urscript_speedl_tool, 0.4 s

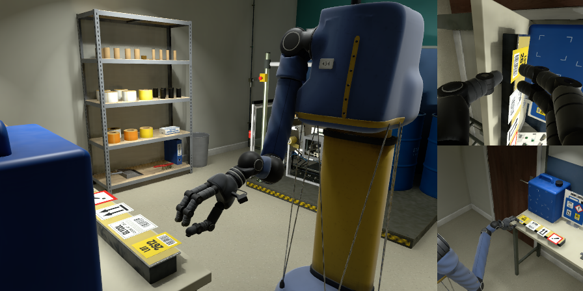R -74 412 768, -66 46 -59, -34 -89 -30, 24, tips 0 -24 177, 15 23 178, -15 23 178. Base. Camera 482, 0 25 97, 100 -1 0

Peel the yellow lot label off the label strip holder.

speedl(in_tool([0.003, 0.010, 0.118, 0.02, -0.01, 0.00]), a=5)
rq_move(214)
set_thumb([0.000, 0.000, 0.000])
set_index([0.000, 0.000, 0.000])
set_middle([0.000, 0.000, 0.000])
set_base([0.000, 0.000, 0.000])
